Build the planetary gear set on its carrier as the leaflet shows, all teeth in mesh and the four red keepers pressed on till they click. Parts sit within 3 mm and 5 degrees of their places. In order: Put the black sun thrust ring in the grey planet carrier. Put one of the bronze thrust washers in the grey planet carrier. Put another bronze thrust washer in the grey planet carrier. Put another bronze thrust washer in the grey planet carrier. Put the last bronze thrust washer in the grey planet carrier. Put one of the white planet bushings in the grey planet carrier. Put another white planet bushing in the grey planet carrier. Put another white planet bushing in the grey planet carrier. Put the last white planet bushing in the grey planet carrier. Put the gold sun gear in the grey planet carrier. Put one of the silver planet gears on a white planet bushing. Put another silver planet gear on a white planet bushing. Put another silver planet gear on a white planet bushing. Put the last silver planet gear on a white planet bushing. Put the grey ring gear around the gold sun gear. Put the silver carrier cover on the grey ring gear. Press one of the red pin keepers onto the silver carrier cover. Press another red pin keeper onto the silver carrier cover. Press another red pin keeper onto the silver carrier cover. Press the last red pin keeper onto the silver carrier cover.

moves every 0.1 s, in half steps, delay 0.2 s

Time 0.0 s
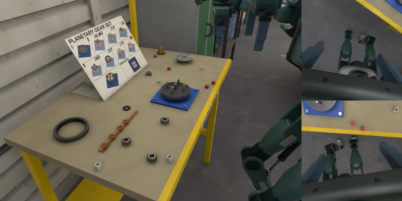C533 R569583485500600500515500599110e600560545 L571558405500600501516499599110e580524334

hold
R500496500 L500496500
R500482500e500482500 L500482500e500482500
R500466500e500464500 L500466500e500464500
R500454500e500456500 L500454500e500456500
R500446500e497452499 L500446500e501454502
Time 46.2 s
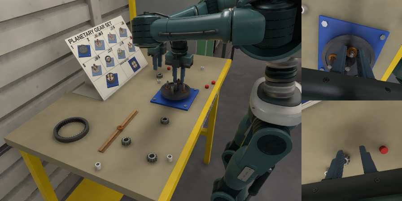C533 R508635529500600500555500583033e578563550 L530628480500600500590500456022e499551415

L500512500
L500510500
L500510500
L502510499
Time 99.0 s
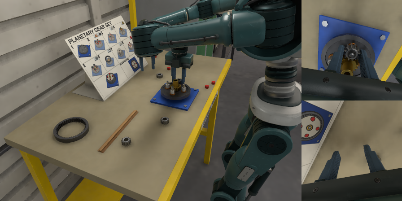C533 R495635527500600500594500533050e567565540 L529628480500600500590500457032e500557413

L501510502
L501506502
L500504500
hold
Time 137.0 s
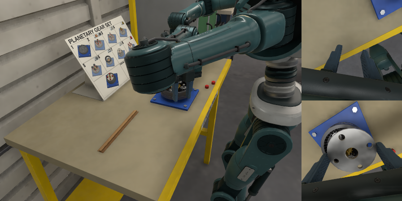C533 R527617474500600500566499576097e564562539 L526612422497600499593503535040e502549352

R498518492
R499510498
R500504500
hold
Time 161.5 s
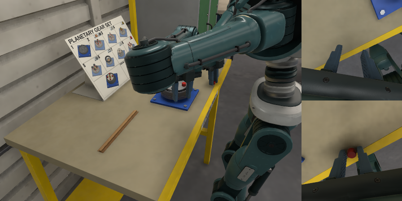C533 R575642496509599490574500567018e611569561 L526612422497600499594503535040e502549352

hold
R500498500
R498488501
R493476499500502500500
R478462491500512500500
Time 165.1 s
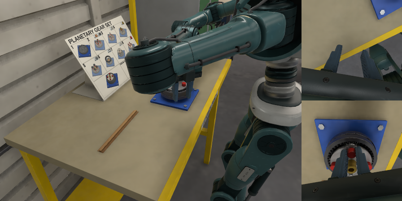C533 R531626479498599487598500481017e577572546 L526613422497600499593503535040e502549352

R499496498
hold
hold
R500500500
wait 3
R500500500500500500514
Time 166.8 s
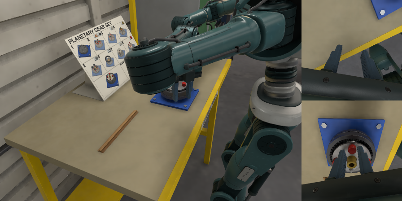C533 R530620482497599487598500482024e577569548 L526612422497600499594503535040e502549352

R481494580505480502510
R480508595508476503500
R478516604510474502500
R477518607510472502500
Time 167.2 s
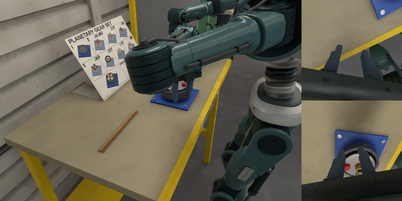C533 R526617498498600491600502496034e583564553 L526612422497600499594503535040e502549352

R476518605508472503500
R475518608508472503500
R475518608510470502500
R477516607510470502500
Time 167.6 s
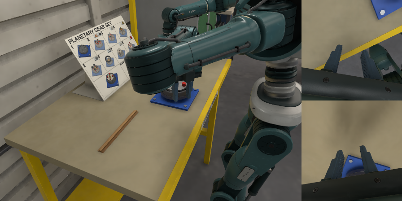C533 R521621522497600496598503517034e589561557 L526612422497600499593503535040e502549352

R477516607510472502500
R476516605511472504500
R476518605511472504500
R476518605511472504500
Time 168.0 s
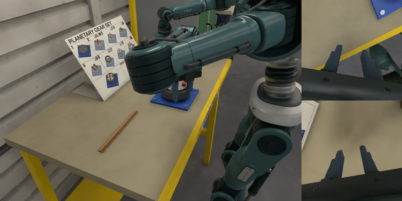C533 R516625545496600502592503538034e590560558 L526612422497600499593503535040e502549352

R476516605508472503500
R475516604508472503500
R476516601510474502500
R479516588508480503500
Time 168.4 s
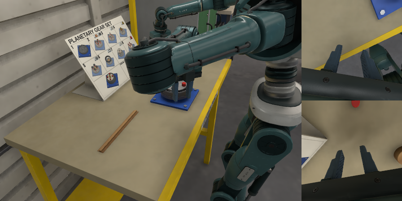C533 R510629568493600507582502557034e587560557 L526612422497600499593503535040e502549352

R482516569505486502500
R487518546504492503500
R490518525503496501500
R496514511
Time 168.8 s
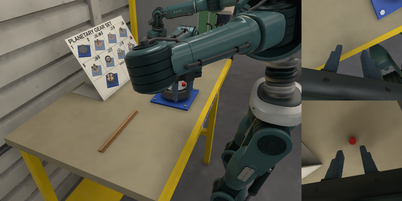C533 R507633584491599510575500566034e580561552 L526612422497600499593503535040e502549352

R498508501
hold
hold
hold
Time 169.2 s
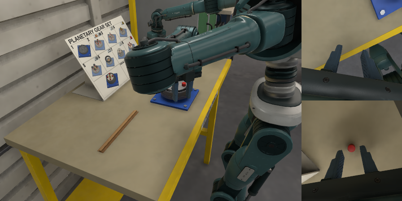C533 R506635585491599510575500566034e578562551 L526612422497600499594503535040e502549352

R500508500 L489500492
R498516501 L478498482
R497518499 L458496465
R497516499 L440494451
R500518500 L437494440
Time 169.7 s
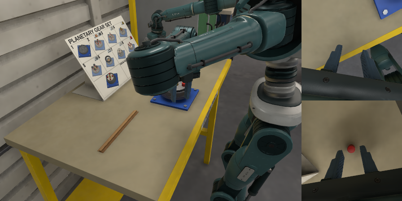C533 R506637585491599510575500566034e576563549 L522612419497600499594503535040e506547345

R500520500 L444494432
R500516500 L461494421
R500510500501500502474 L477494413
R500504500 L492496419
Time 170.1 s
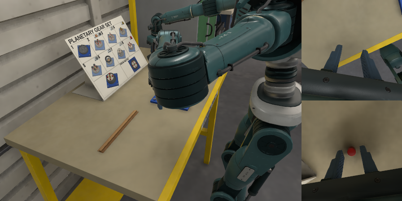C533 R506641585491599510575500566034e575565547 L510611405497600500594503535040e519544329

R500502500500500500500 L500498431
L501506453
L501512470
L500512487
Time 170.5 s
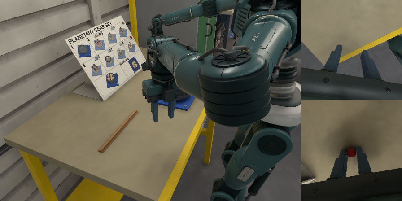C533 R506642585491599511575500566017e575565547 L508610388497600500593503535040e535542318

L500508496
L500504500
R500498500
R501490497
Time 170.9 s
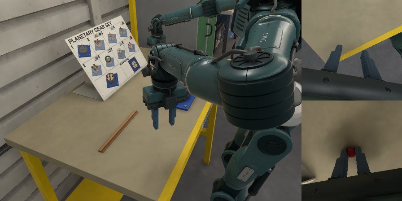C533 R506642585491599511575500566017e575565547 L508612386497600499594503535040e536542317

R501480488
R505476464500502500500
R509474436500506500500
R512476416500512500500
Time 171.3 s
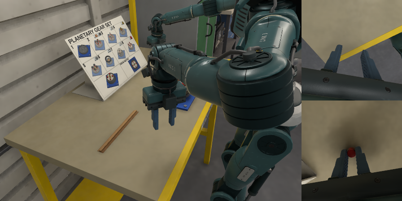C533 R506639583491599511575500566017e579564551 L508613386497600499594503535040e536542317

R513478404497516499500
R513478400497520499500
R513480400499522498500
R513480400499524498500
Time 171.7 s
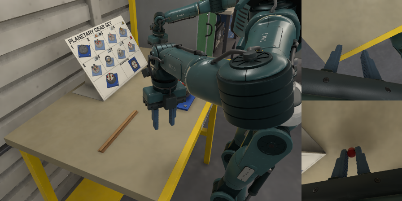C533 R509634565492599512581500559017e586561556 L508612386497600499594503535040e536542317

R512480401498524501500
R512480401498524501500
R513480400499524498500
R513478398499526498500
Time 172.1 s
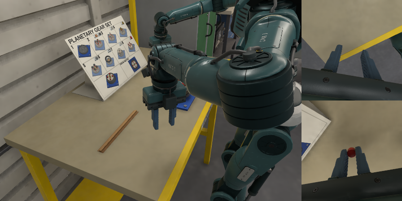C533 R512629543493599513590500543017e585561556 L508612386497600499594503535040e536542317

R513478398500526500500
R512480401500524500500
R514480402498524501500
R514480402497524499500
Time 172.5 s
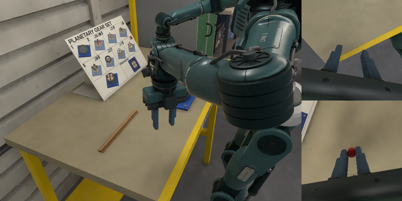C533 R515625521496599514597500526017e579563551 L508612386497600499594503535040e536542317

R513480400499526498500
R512480401500526500500
R513480400500524500500
R513480400500524500500
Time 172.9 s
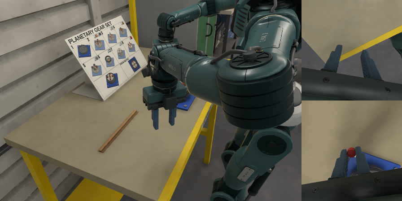C533 R518620499499599514600500507017e570564543 L508612386497600499593503535040e536542317

R513480400500524500500e449488447
R513484404498520501500e450470449
R511492414497516499500e457472448
R509510431499512498500
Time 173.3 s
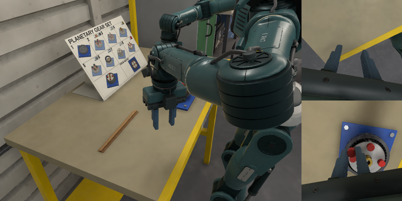C533 R520616477501599515599501489017e559562531 L508613386497600499594503535040e536542317

R508524447500508500500
R503530470
R501530488
R501522497
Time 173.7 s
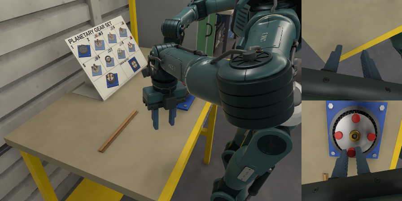C533 R522618464503599514598500481017e554563522 L508613386497600499593503535040e536542317

R500512500
R500504500
hold
hold
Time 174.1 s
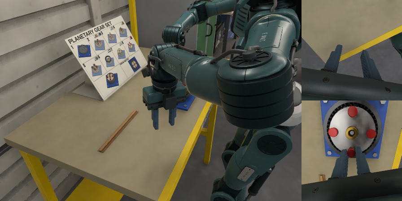C533 R522622463502599514598500481017e554565522 L508612386497600499594503535040e536542317

R500502500500502500500
R500504500
R498506501500500500500
R498508501
R500510500
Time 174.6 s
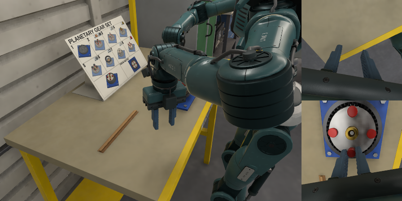C533 R522623463503599514598500481017e554565522 L508612386497600499594503535040e536542317

R500510500
R500512500
R500512500
R501512502
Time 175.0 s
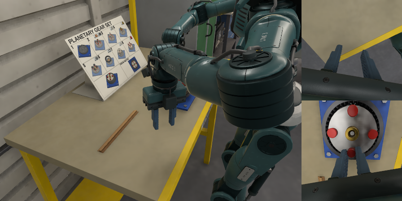C533 R522625463503599514598500481017e555566522 L508612386497600499593503535040e536542317

R501514502
R501514502
hold
hold
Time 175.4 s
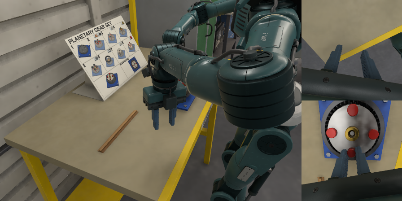C533 R522625463502599514598501481017e555566522 L508612386497600499593503535040e536542317

R501506502
R501498502
hold
hold
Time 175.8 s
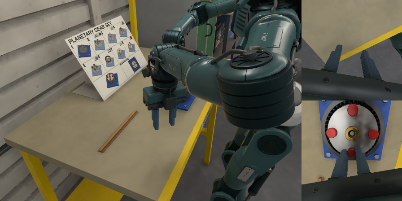C533 R522625463502599514598500481017e555566522 L508613386497600499594503535040e536542317

hold
hold
R501498502500500500515
R501498502500500500507
hold
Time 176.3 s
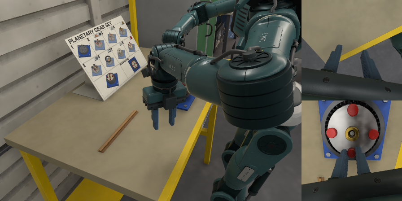C533 R522625463502599514598500481018e555566522 L508612386497600499594503535040e536542317

R500498500
R500496500
R500488500
R503476505500500500526
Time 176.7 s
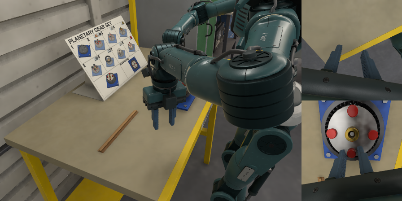C533 R522625463502599514598500481024e555566522 L508612386497600499593503535040e536542317

R511464522
R521458543
R532464565
R540474583
